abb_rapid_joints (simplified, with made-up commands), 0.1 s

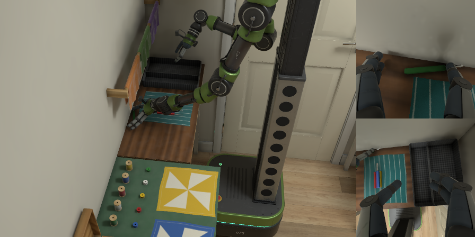R joints 16 -20 121 46 -87 66, 436 -222 217, 50 0 -87, 0 -100 0, 59, tips 0 -39 145, 12 37 147, -12 37 147. L joints -13 11 46 91 -23 10, 628 89 26, 78 11 -62, 11 -99 -4, 126, tips 0 75 146, 12 -74 146, -12 -74 147. Torso joints 783. Base. Camera 181 1669 1506, 10 -73 -68, -99 -13 0
T_ROB_R: MoveAbsJ [16.3,-19.5,121.1,46.3,-87.1,66.2], v10, fine, tool0;
T_ROB_R: g_MoveTo 58.6;
T_ROB_R: Set_thumb [0.0,-38.5,145.2];
T_ROB_R: Set_index [11.5,37.2,146.7];
T_ROB_R: Set_middle [-11.5,37.2,146.7];
T_ROB_L: MoveAbsJ [-13.2,11.0,46.0,90.9,-22.7,9.9], v10, fine, tool0;
T_ROB_L: g_MoveTo 126.1;
T_ROB_L: Set_thumb [0.0,74.7,145.5];
T_ROB_L: Set_index [11.5,-73.7,146.4];
T_ROB_L: Set_middle [-11.5,-74.0,146.5];
Set_torso [783.4];
Set_base [0.0,0.0,0.0];

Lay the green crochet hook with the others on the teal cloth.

T_ROB_R: g_MoveTo 59.0;
T_ROB_R: Set_thumb [0.0,-38.8,145.2];
T_ROB_R: Set_index [11.5,38.4,146.4];
T_ROB_R: Set_middle [-11.5,38.4,146.4];
T_ROB_L: MoveAbsJ [-13.0,11.0,45.9,91.0,-22.9,9.6], v10, fine, tool0;
T_ROB_L: Set_thumb [0.0,74.4,145.6];
T_ROB_L: Set_index [11.5,-73.9,146.3];
Set_base [-0.1,0.1,0.0];
